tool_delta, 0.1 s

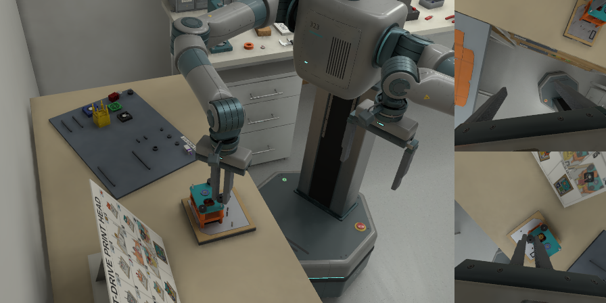R 21 918 876, -1 100 -1, -90 -1 43, 19. L 375 792 859, 0 100 0, -74 0 67, 128. Base. Camera 1043, 3 66 75, 100 -4 0

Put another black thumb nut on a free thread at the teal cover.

R494499508500500500481 L500500500500500500500 B500500500
